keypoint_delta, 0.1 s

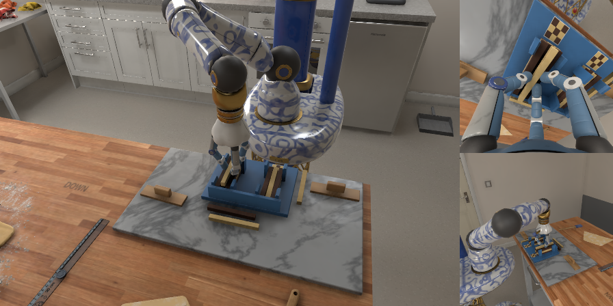R -9 547 627, 0 100 1, 95 0 -30, 15, tips 0 -16 147, 13 8 146, -12 8 146. Base. Camera 625, -2 63 78, 100 3 0

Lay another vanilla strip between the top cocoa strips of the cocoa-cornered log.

R500502499504500501496500504t500503499i499499499m501498499 B500500500
